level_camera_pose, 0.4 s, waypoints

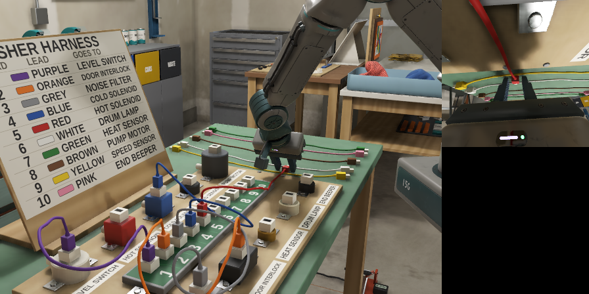R 160 397 1098, 27 77 58, -91 0 42, 28. Base. Camera 417, 0 30 95, 100 0 0
R540599525527577558409500542028 B500500500

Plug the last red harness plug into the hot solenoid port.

R540599525527577557409500542000 B501500500
